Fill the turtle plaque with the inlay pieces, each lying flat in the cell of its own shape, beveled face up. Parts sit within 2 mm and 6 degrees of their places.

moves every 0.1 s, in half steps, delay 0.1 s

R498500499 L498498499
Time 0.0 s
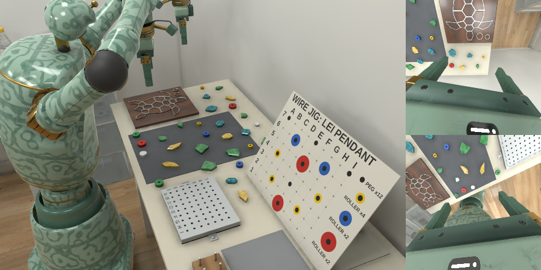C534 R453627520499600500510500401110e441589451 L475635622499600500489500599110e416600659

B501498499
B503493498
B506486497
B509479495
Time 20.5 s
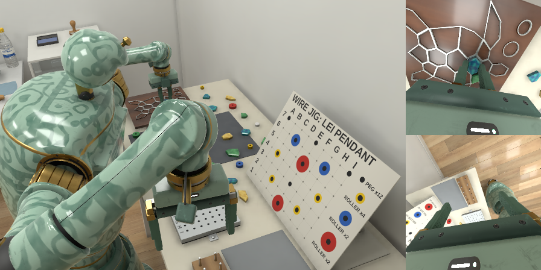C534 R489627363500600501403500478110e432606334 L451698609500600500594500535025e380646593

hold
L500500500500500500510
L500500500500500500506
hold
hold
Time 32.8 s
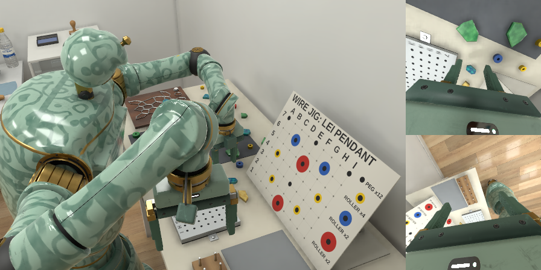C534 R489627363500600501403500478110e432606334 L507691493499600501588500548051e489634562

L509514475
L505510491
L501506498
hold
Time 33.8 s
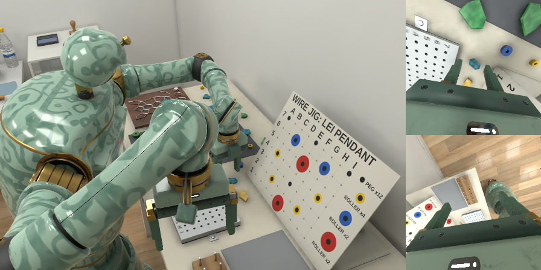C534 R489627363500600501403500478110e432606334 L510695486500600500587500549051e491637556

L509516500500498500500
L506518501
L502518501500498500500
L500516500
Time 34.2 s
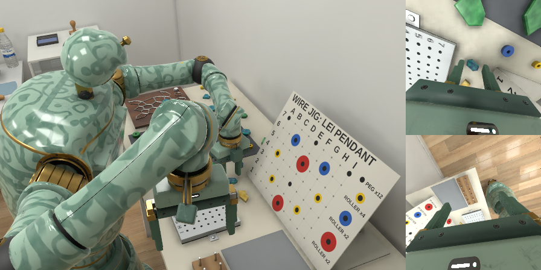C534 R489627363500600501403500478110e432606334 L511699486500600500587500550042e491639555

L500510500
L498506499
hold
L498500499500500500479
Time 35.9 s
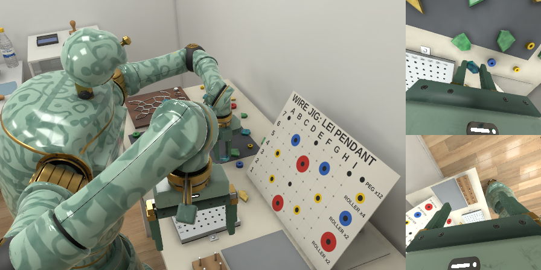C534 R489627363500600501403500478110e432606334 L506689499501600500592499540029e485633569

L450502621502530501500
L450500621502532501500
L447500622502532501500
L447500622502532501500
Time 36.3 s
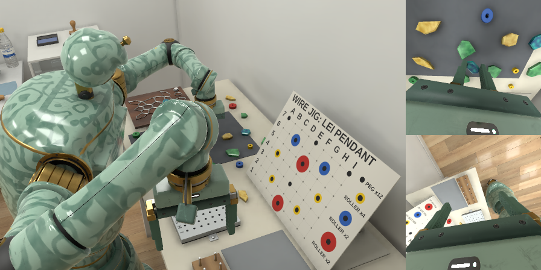C534 R489627363500600501403500478110e432606334 L494689528501600499599499514029e463636590

L450502621502532501500
L450502621504532500500
L450500621504532500500
L449500623502532501500
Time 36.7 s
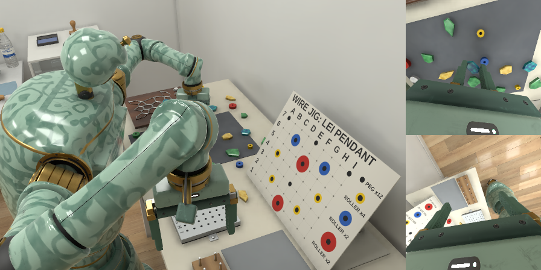C534 R489627363500600501403500478110e432606334 L484689551501600499600499493029e432635603

L450500624502530501500e371492496
L450500624503530499500e389502485
L450500624503532499500e403508480
L450502624503532499500e421512478
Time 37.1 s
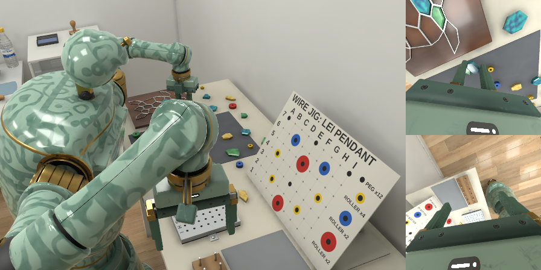C534 R489627363500600501403500478110e432606334 L471689581500600499595499467029e404633602

L452506620502530501500e436516480
L458508607502526501500e454518483
L464510588503522499500e470518488
L474510561504516500500e483514493
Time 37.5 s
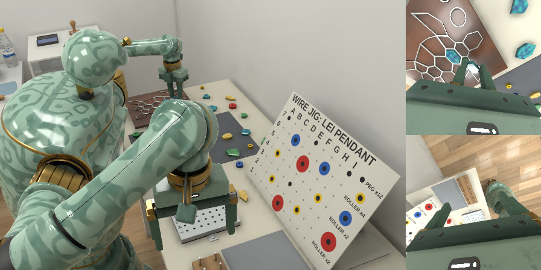C534 R489627363500600501403500478110e432606334 L461690605500600499586499448029e390637598

L485510538502510501500
L494508519502504501500
L497506505
hold
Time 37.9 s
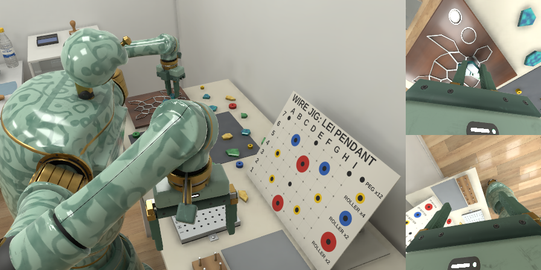C534 R489627363500600501403500478110e432606334 L458692612500600500582500443029e387639597

hold
hold
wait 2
L499504502
L499510502
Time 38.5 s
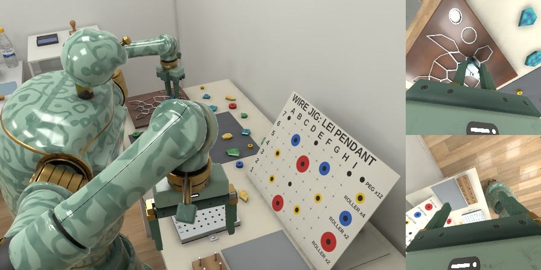C534 R489627363500600501403500478110e432606334 L458693612500600500582500443029e387639597

L499512502
L500514500
L500514500
L500512500
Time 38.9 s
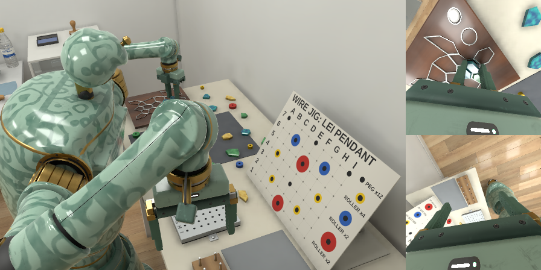C534 R489627363500600501403500478110e432606334 L458696612500600500582500443029e387640597

L500508500
L500506500
hold
hold
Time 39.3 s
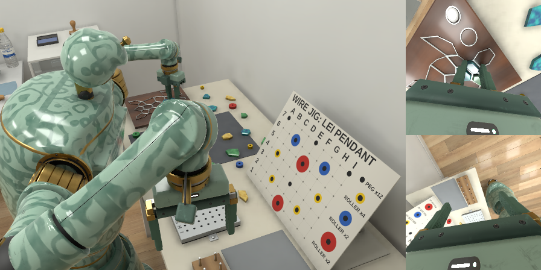C534 R489627363500600501403500478110e432606334 L458698612500600500582500443029e387640597

hold
L500500500500500500510
L500500500500500500506
hold
hold
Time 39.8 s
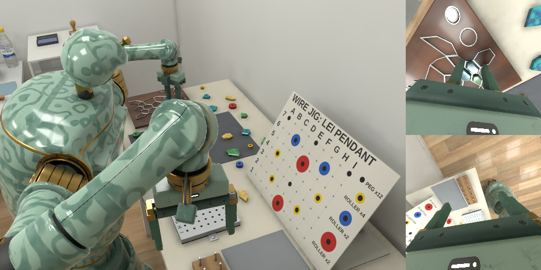C534 R489627363500600501403500478110e432606334 L458698612500600500582500443039e388640597

L497494501
L497486501
L500478496
L505470491500498500500
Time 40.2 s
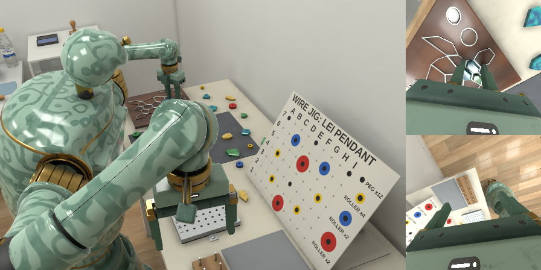C534 R489627363500600501403500478110e432606334 L458696612500600500582500443035e387640597

L514468476498492499527e507490504
L526472455498486499500e518490508
L541480431500480500500e538484515
L553492411500472500500e554482519
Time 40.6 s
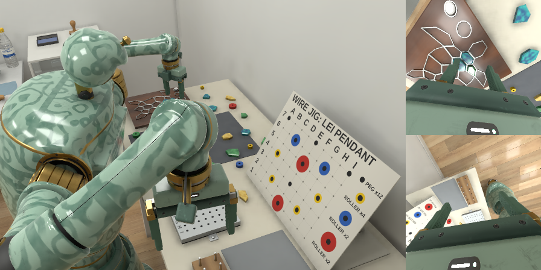C534 R489627363500600501403500478110e432606334 L461690607501600500585499448062e389637598

L561498397497468501500e571484522
L564498391497466501500e587490522
L566500388498464499500
L566500388498464499500
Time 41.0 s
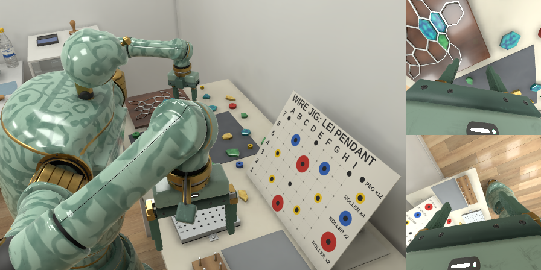C534 R489627363500600501403500478110e432606334 L475689585500600500595500469062e405634603

L566498388497464501500
L568498389497466501500
L568498389498466499500
L567498391498464499500e632508462
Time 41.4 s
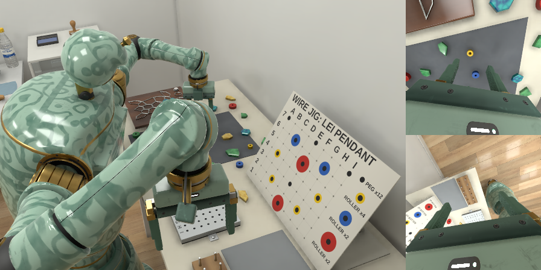C534 R489627363500600501403500478110e432606334 L490689561500600500600500495062e431635603

L567500391498464499500
L567502391498464499500
L562508399498468499500
L554512413498474499500
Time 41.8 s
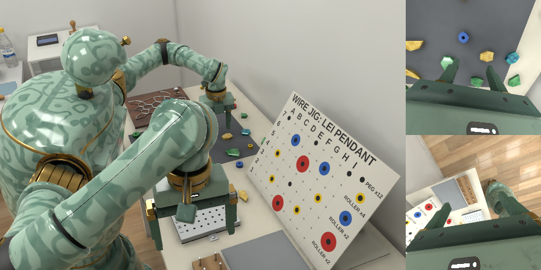C534 R489627363500600501403500478110e432606334 L505689537500600500597500522062e460637593

L541514436498480499500
L525514459499486497500
L514514480499492497500
L506510494
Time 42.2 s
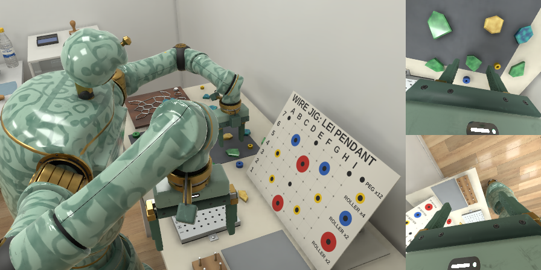C534 R489627363500600501403500478110e432606334 L514693522500600500593500537062e474638582

L501506498
hold
hold
hold
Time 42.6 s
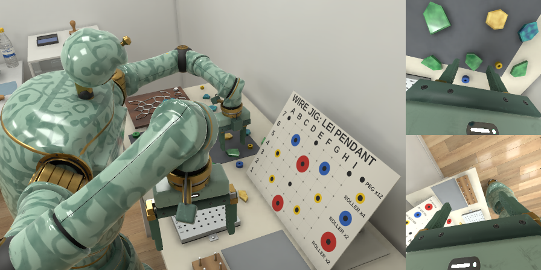C534 R489627363500600501403500478110e432606334 L515694521500600500592500539062e475639581

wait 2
L501506503500500500491
L501512503
L502516501
L500518500
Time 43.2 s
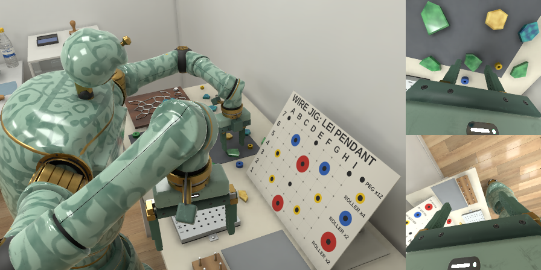C534 R489627363500600501403500478110e432606334 L515696521500600500592500539053e474640581

L498518499
L500514500
L500510500
L500506500
